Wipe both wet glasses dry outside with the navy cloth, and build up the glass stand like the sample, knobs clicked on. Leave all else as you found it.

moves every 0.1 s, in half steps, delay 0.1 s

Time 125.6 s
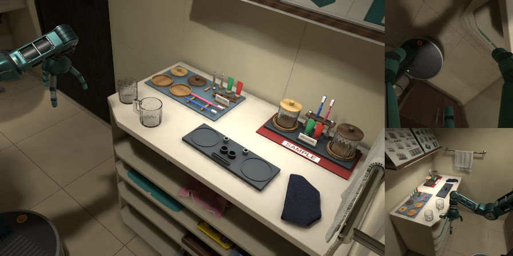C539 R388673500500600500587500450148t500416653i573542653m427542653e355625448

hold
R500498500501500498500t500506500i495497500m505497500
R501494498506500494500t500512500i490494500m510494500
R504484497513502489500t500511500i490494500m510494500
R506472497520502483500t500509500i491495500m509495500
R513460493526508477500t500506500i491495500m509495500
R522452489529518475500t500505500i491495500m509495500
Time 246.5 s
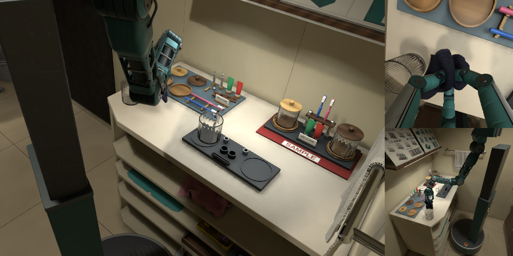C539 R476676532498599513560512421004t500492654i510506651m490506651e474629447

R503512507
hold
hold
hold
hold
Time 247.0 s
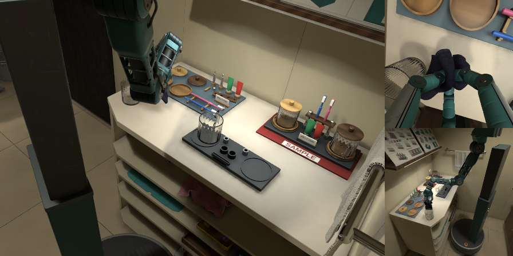C539 R477678533498599513560512421004t500492654i510506651m490506651e475629447

hold
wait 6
R500498500e500510500
Re501516503
Re501520503
Re501522503
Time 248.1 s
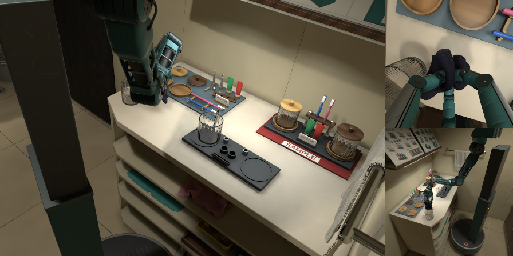C539 R476678533498599513560512421004t500492654i510506651m490506651e475632447

Re501526505
Re501528505
Re500530507
R500498500e502534508
Re503536511
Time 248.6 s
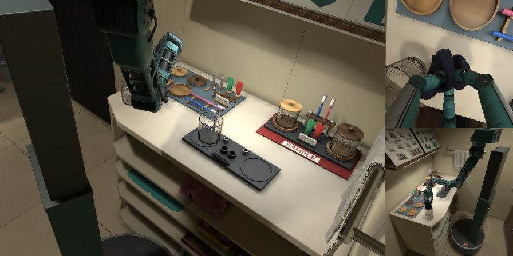C539 R477678533498599513560512421004t500492654i510506651m490506651e475639449

Re503536511
Re502536513
Re503536514
Re502536515
Re502534515
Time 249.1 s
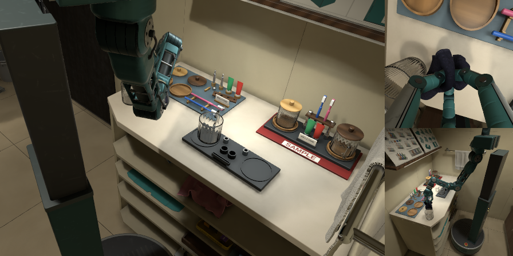C539 R476678533498599514560512421004t500492654i510506651m490506651e475647451

Re504532516
Re504532516
Re503532518
Re505532519
Re505532519
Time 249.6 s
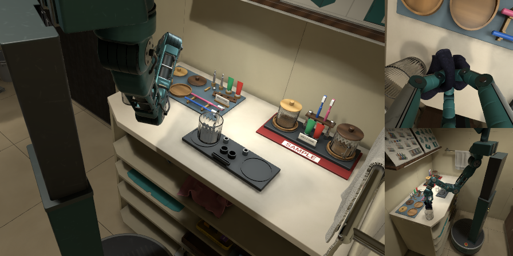C539 R476678533498599514560512421004t500492654i510506651m490506651e477657456

Re504530521
R500500500e504530521
Re504528521
Re503524518
Re503518514
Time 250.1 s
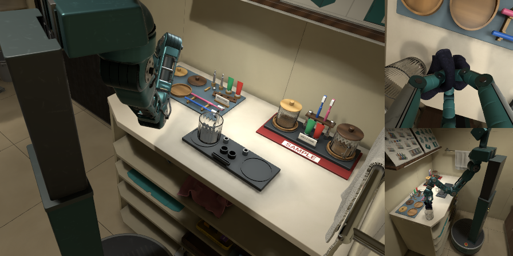C539 R476678533498599513560512421004t500492654i510506651m490506651e477664461

Re503514511
R500502500
Re501508505
hold
hold
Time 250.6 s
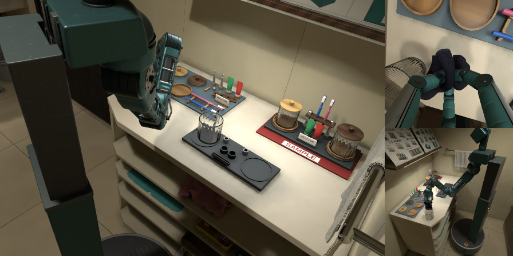C539 R476678533498599513560512421004t500492654i510506651m490506651e478667463

hold
hold
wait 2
R501508510500492500500
R501516522502482501500
R503524537502470501500
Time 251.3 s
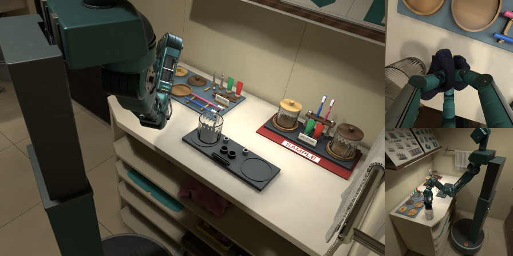C539 R477679535497599513565512425004t500492654i510506651m490506651e479666464

R502532548502460501500
R495536555502454501500
R489538557500452500500
R480538553499450502500
R470538550498450503500
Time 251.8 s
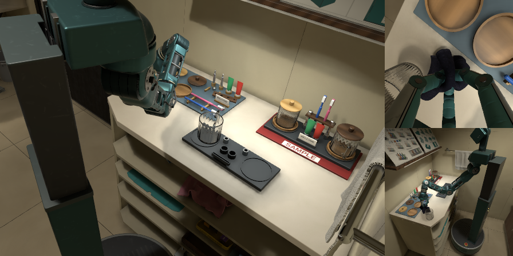C539 R474688549491599510589513456004t500492654i510506651m490506652e481657474

R460540539495452504500
R454536526495458504500
R453528504493472508500
R455516485489486510500
R465508477489498510500
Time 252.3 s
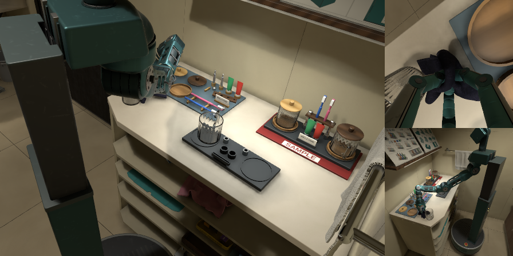C539 R463696553483599500597517484004t500492654i510506651m490506652e479644485

R473502475492504509500
R487502476493516508500
R500500477496528507500
R509500477498538508500
R512500477499542506500
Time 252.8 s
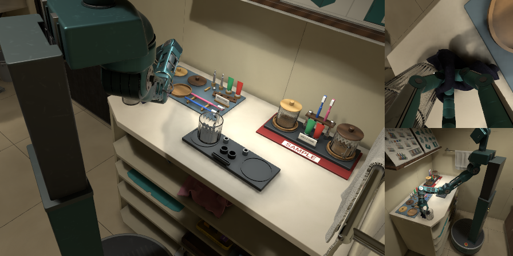C539 R460696547476597500591522466004t500492654i510506651m490506652e479654477

R512500477499542506500
R510502476499542506500
R510502476499542506500
R508502475499542506500
R506500475499542506500
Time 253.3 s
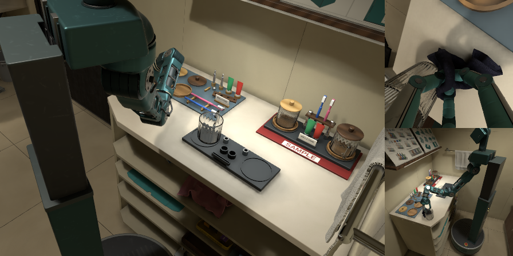C539 R463696541472596509571526434004t500492654i510506651m490506652e478667463

R503500476499542506500
R501502475499542506500
R498506476500540504500
R497508477500534504500
R496510484500526504500
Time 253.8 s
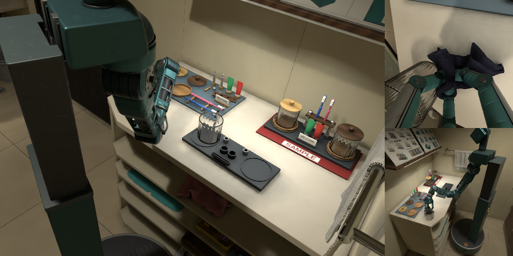C539 R463697535472594518542529414004t500492654i510506651m490506651e475676451

R496510500496510502500
R497510517494496499500
R495506527492486498500
R494502529492480498500
R493500526496470495500
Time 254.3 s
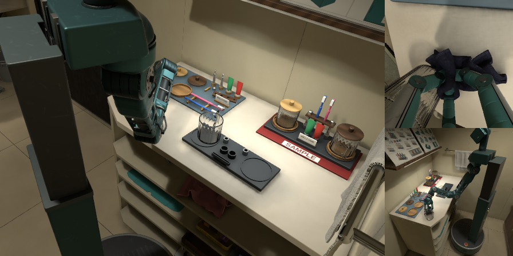C539 R462699539472595512545525414004t500492654i510506651m490506652e475673456

R494500525499462495500
R493500524501458494500
R493500524501456494500
R490500524501454494500
R488500523501454494500
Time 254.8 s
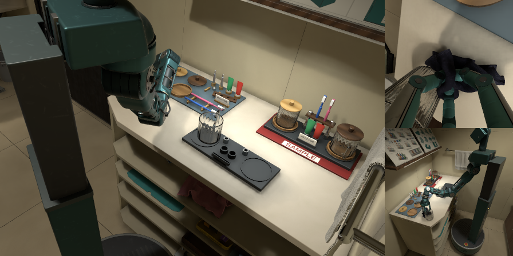C539 R460699544475597502575521437004t500492654i510506651m490506652e477663469

R488500521501456494500
R491500518501460494500
R505498515503478495500
R520500510507500497500
R534500506507514497500
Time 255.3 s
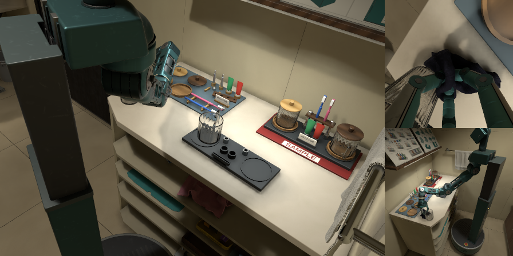C539 R460699549479598499589518458004t500492654i510506651m490506652e477654477

R541498501507520497500
R550492495508524495500
R552484487509526493500
R550470474507528492500
R545458464507530492500
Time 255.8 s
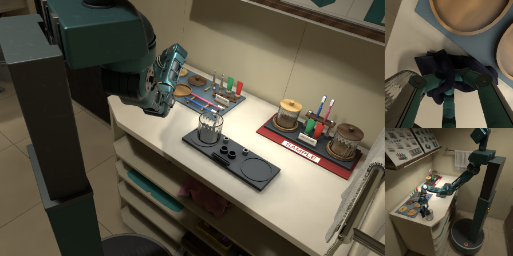C539 R471696548484598508580518443004t500492654i510506651m490506652e480660472

R531448456505532491500
R517442452502530489500
R503442455499526490500
R498448461500522493500
R498462473499518495500
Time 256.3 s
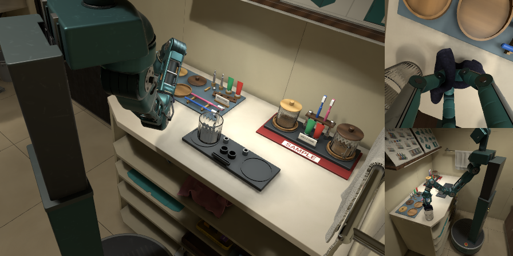C539 R477682535495599515563515424004t500492654i510506651m490506651e479667463

R500474481498512496500
R499486490
hold
hold
hold
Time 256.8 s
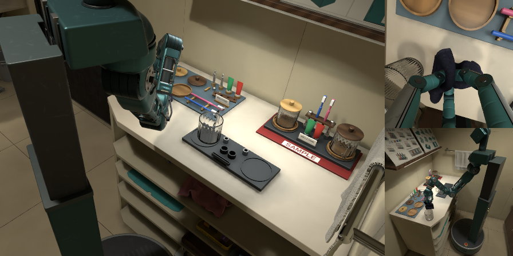C539 R477678533497599514559513420004t500492654i510506651m490506652e478667463

hold
hold
hold
hold
hold
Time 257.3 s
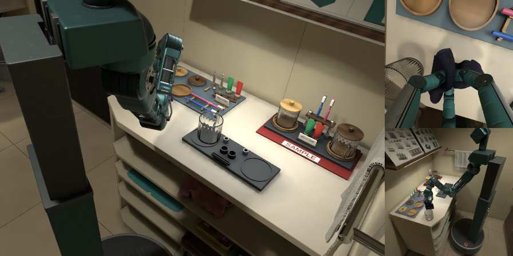C539 R477678533497599514559513420004t500492654i510506651m490506652e478667463

hold
hold
R502494504503502499500
R507486509504502498500
R524472514507506497500
R546462516508510498500
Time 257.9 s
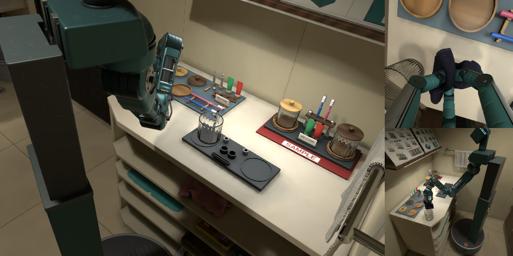C539 R478676534498599516559514420004t500492654i510506651m490506652e479666464

R581458509511518497500
R608460499509524496500
R620468486507526497500
R622474475507528497500
R621482465505530496500
